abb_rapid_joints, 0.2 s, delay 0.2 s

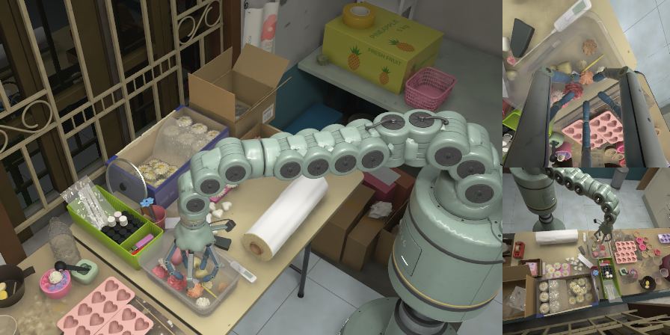R joints 19 32 -12 -2 0 30 -39, 690 0 836, 6 6 -100, 72 69 8, 51, tips 0 -32 192, 30 -10 191, 18 25 191, -18 25 191, -30 -10 191. Torso joints 164. Camera 659 782 1977, -10 -71 -70, -99 12 2
MoveAbsJ [19.2,32.0,-12.0,-2.2,0.5,30.0,-39.1], vmax, fine, tool0;
g_MoveTo 50.6;
Set_thumb [0.0,-31.9,191.8];
Set_index [29.6,-9.6,191.2];
Set_middle [18.4,25.3,191.3];
Set_ring [-18.4,25.3,191.3];
Set_little [-29.7,-9.6,191.2];
Set_torso [163.6];

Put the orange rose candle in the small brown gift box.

MoveAbsJ [15.9,33.3,-9.9,-3.5,-0.7,30.6,-39.7], vmax, fine, tool0;
g_MoveTo 51.1;
Set_thumb [0.0,-32.0,191.8];
Set_index [30.5,-10.3,191.4];
Set_middle [18.3,25.8,191.3];
Set_ring [-18.3,25.8,191.3];
Set_little [-30.5,-10.3,191.4];
